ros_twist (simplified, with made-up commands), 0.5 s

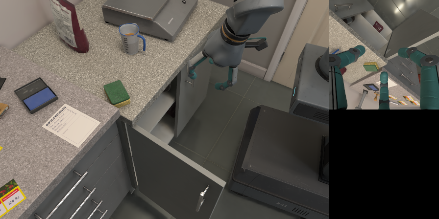R 445 359 954, 26 -9 -96, -7 99 -11, 68, tips 0 -48 147, 33 19 147, -33 19 147. Camera 358 863 1467, 23 -55 -80, -92 -38 0

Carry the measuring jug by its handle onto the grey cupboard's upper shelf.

twist: {linear: {x: 0.124, y: -0.101, z: -0.039}, angular: {x: -0.12, y: -0.28, z: 0.10}}
gripper: {position: 0.035}
thumb: {thumb_x: 0.000, thumb_y: 0.028, thumb_z: -0.004}
index: {index_x: -0.026, index_y: -0.016, index_z: -0.008}
middle: {middle_x: 0.026, middle_y: -0.016, middle_z: -0.008}
